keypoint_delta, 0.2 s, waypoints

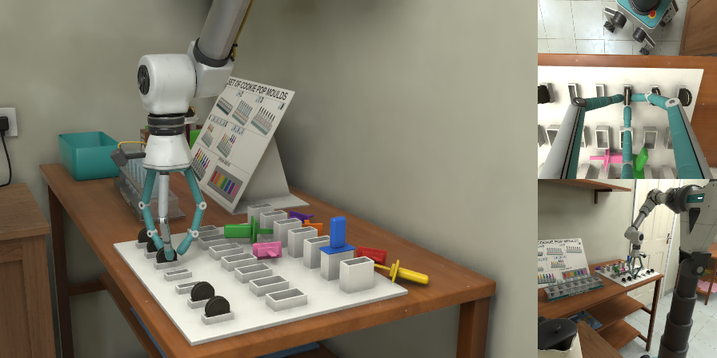R -166 383 1020, 0 100 0, 3 0 100, 17, tips 0 -14 200, 13 7 200, -14 8 199. Base. Camera 419, 0 25 97, 100 0 0

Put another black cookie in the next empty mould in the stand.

R500500500501500517500500483t500506500i495497500m503497500 B500500500
